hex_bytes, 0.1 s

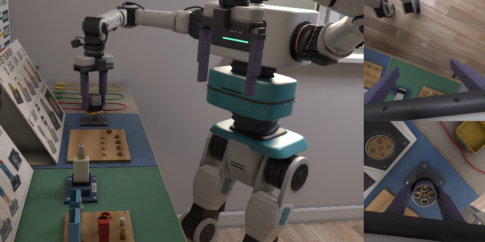R -270 407 1332, 0 100 0, 66 0 75, 58. L 111 199 882, 0 100 0, 68 0 -73, 128. Base. Camera 1323, 2 32 95, 100 -8 0

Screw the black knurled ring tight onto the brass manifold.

8008008008017FEA909F5800800800800800800000800800800
